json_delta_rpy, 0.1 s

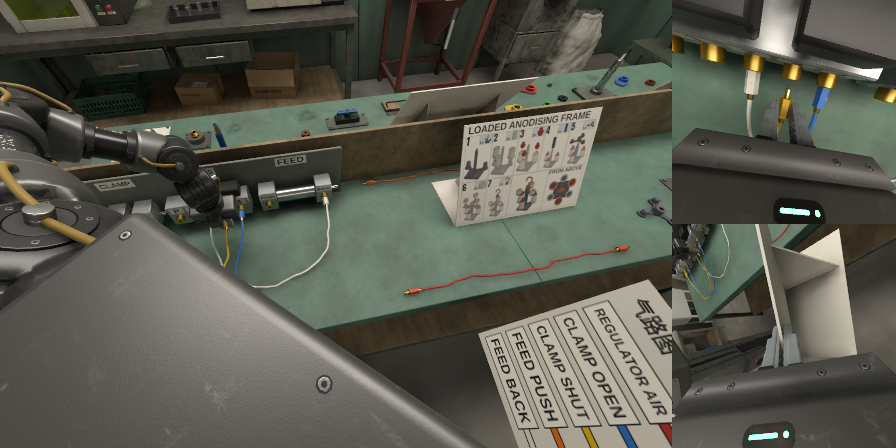R 330 -375 320, 6 62 -79, 53 -69 -50, 3. L 337 563 61, 16 16 -98, 70 -72 0, 15. Base. Head 33 55. Camera 111 39 738, 48 31 -82, 54 -84 0

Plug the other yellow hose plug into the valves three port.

{"right": {"grip": 0.00}, "left": {"position": {"x": 2.0, "y": 2.3, "z": 1.1}, "grip": 0.00}}
